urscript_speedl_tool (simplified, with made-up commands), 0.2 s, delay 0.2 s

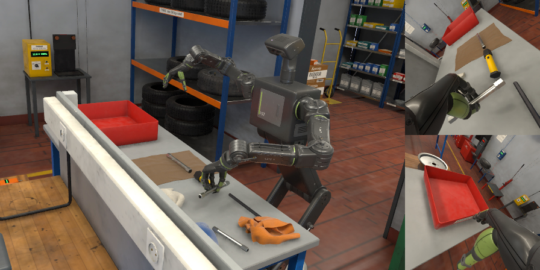R -105 535 2088, -1 100 -1, -95 0 30, 96, tips 15 -12 123, 21 106 124, 4 106 125, -13 107 122, -28 104 102. L 106 738 1376, 1 100 0, 73 -1 -69, 10, tips 16 -33 125, 21 -58 126, 4 -58 125, -13 -57 122, -28 -54 110. Base. Camera 1670, 3 36 93, 100 -8 0

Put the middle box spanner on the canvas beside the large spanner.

right: speedl(in_tool([0.000, 0.000, 0.000, 0.00, 0.00, 0.00]), a=5)
right: rq_move(0)
right: set_thumb([0.000, 0.000, 0.000])
right: set_index([0.000, 0.000, 0.000])
right: set_middle([0.000, 0.000, 0.000])
right: set_ring([0.000, 0.000, 0.000])
right: set_little([0.000, 0.000, 0.000])
left: speedl(in_tool([0.109, -0.140, -0.002, -0.03, 0.01, -0.64]), a=5)
left: rq_move(255)
left: set_thumb([0.000, 0.000, 0.000])
left: set_index([0.000, 0.000, 0.000])
left: set_middle([0.000, 0.000, 0.000])
left: set_ring([0.000, 0.000, 0.000])
left: set_little([0.000, 0.000, 0.000])
set_base([0.000, 0.000, 0.00])
